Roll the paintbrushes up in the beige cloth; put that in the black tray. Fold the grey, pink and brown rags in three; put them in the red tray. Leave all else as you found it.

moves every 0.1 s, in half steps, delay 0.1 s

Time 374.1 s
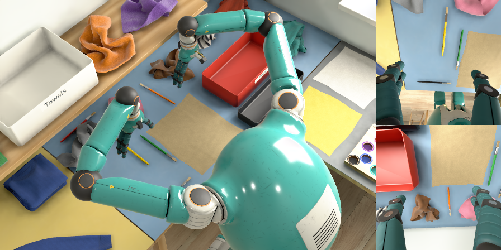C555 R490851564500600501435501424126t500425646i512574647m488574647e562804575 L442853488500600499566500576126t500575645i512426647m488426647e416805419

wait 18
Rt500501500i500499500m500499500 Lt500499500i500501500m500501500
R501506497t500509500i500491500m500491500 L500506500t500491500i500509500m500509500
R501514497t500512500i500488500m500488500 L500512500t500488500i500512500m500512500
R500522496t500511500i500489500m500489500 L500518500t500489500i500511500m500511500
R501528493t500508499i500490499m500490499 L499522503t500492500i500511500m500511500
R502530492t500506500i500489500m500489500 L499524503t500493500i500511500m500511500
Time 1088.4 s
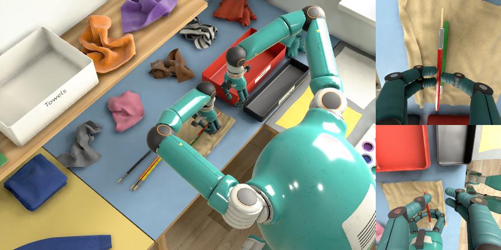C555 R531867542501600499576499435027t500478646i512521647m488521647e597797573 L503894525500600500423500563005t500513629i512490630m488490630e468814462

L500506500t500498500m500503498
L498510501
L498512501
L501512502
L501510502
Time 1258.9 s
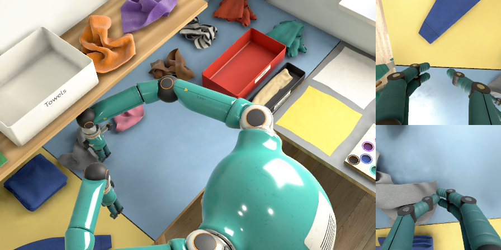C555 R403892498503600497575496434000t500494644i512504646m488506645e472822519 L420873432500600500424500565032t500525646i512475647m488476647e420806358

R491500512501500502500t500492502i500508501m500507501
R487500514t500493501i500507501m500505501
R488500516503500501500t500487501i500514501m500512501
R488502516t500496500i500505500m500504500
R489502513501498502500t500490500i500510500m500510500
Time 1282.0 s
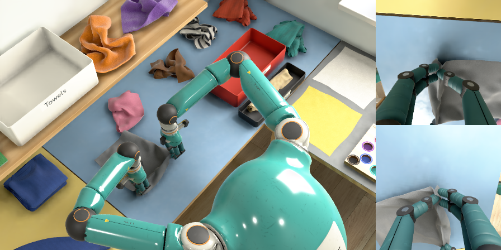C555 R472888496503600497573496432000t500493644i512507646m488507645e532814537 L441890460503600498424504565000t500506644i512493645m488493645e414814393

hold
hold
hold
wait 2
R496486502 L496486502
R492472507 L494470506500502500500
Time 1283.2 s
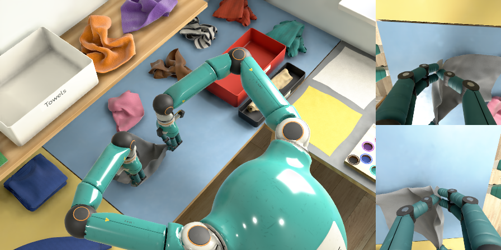C555 R469874499502600498576497435000t500493644i512507646m488507645e532806536 L438875463503600498424504565000t500506644i512493645m488494645e415807393

R484438513 L485436515
R486438512 L485436515
R486436512 L484436513
R484436513 L484436513
R483436514 L484436513
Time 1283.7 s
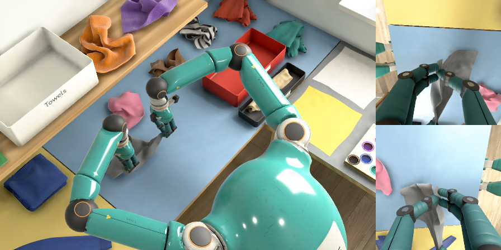C555 R465856503503600498576496435000t500493644i512507646m488507645e531799534 L433857467503600498424504565000t500506644i512493645m488494645e417800395

R483436514 L485436515
R484436513 L485434515
R484436513 L484436513
R483436514 L483436514
R483436514 L484436513
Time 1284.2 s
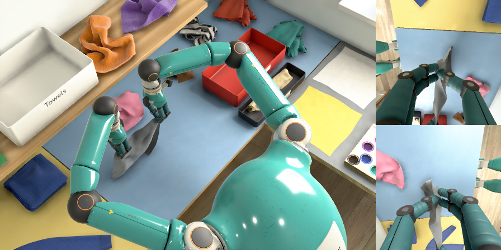C555 R461839507503600497576496435000t500493644i512507646m488507645e528793530 L429839471503600498424504565000t500506644i512493645m488494645e420794400

R484438513 L484438513
R487450509 L488450511
R490464508 L490464508e517476511
R496480505e496492489 L496482505e514482504
hold
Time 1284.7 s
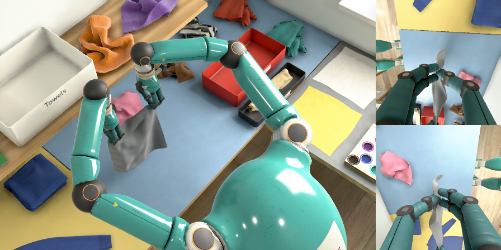C555 R457826510503600497576496435000t500493644i512507646m488507645e525789525 L426826473503600497424504565000t500506644i512493645m488494645e424788403

hold
hold
hold
hold
hold
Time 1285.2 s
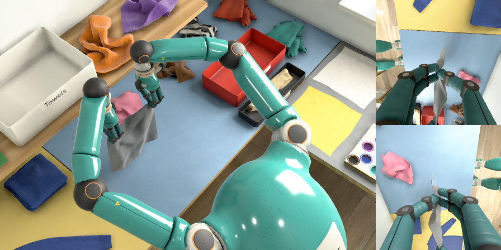C555 R457825510503600498576496435000t500493644i512507646m488507645e525788525 L426826474503600498424504565000t500506644i512493645m488494645e424788403

hold
hold
hold
hold
hold
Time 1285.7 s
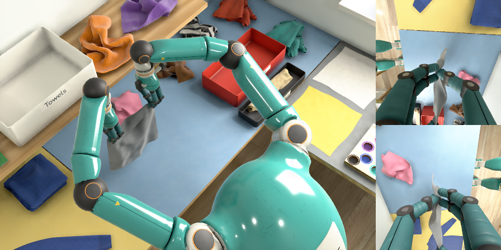C555 R457825510503600498576496435000t500493644i512507646m488507645e525788525 L426826474503600498424504565000t500506644i512493645m488494645e424788403

hold
hold
hold
hold
hold
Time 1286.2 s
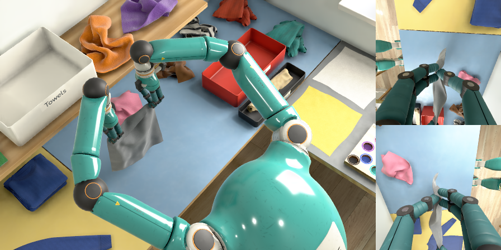C555 R457825510503600498576496435000t500493644i512507646m488507645e525788525 L426826474503600498424504565000t500506644i512493645m488494645e424788403

hold
hold
hold
hold
hold
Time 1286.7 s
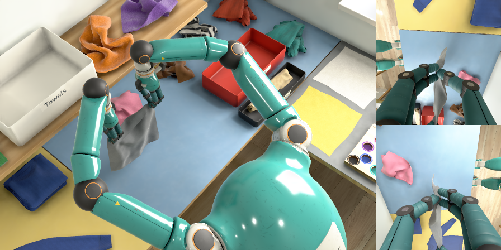C555 R457825510503600498576496435000t500493644i512507646m488507645e525788525 L426826474503600498424504565000t500506644i512493645m488494645e424788403

hold
hold
hold
hold
hold
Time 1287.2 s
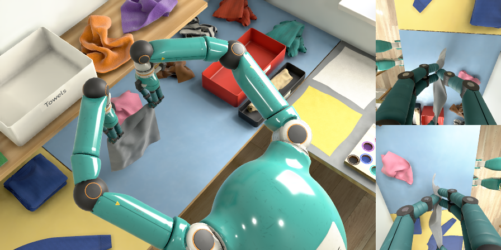C555 R457825510503600498576496435000t500493644i512507646m488507645e525788525 L426826474503600498424504565000t500506644i512493645m488494645e424788403

hold
hold
hold
hold
hold
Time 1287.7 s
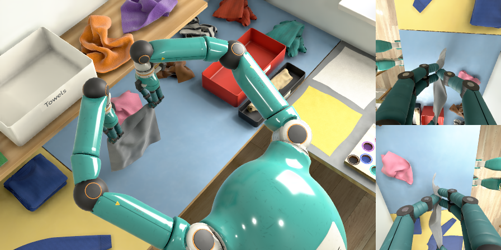C555 R457825510503600498576496435000t500493644i512507646m488507645e525788525 L426826474503600498424504565000t500506644i512493645m488494645e424788403

hold
hold
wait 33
R494504506 L492506502
R491508512 L485514506
R492518514 L485526506
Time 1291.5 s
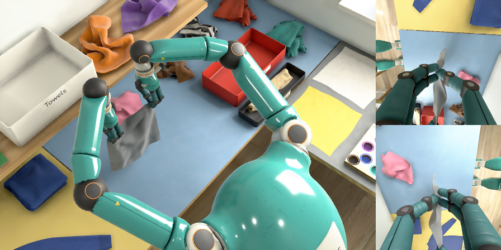C555 R456826511503600498575496435000t500493644i512507646m488507645e525788525 L425827474503600498424504565000t500506644i512493645m488494645e424789404

R499524510 L489534501
R508532498 L501538493
R516538487 L513540486
R522538481 L520538482
R525538479 L522536481
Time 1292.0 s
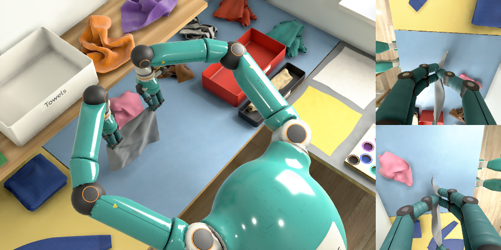C555 R458834510503600498576497435000t500493644i512507646m488507645e528792529 L425836472503600498424504565000t500506644i512493645m488494645e421793400

R527534478 L525534479
R529534477 L526534477
R528534476 L526532477
R528532476 L526530477
R528532476 L526532477
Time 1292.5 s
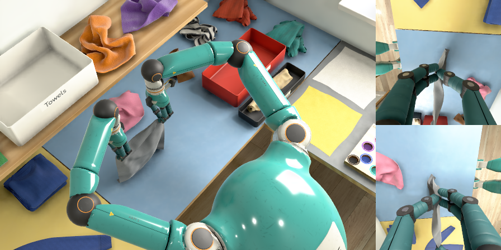C555 R465843504502600498576497435000t500493644i512507646m488507645e532795533 L432846467503600498424503565000t500506644i512493645m488494645e419796394

R528534476 L526532477
R530534477 L526532477500502500500
R530534477 L526532477
R528532476 L527532478e496504484
R528532476 L526532477e497504486
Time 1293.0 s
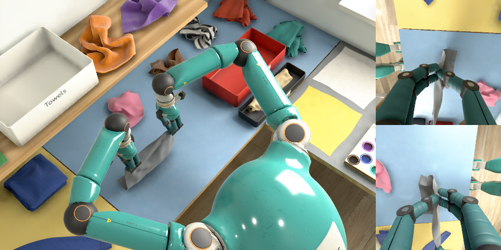C555 R473853497502600498576497435000t500493644i512507646m488507645e536798536 L439854460502600498425503566000t500506644i512493645m488494645e417798389

R528534476 L526532477e496506484
R528534476 L526534477
R529532477 L526532477
R529534477e506502503 L526532477
R528534476e504502503 L526530477
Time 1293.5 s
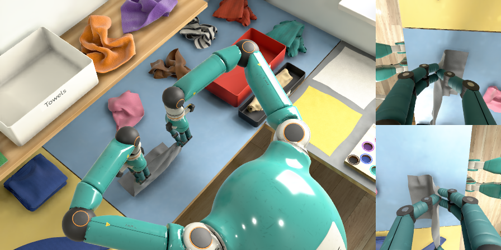C555 R481862491502600498576497435000t500493644i512507646m488507645e538800538 L446863454502600498425503566000t500506644i512493645m488494645e416801386

R528532476e503512505 L527532478
R530534477e499514503 L527532478
R528534476 L526532477
R528532476 L526532477
R530532475 L526532477
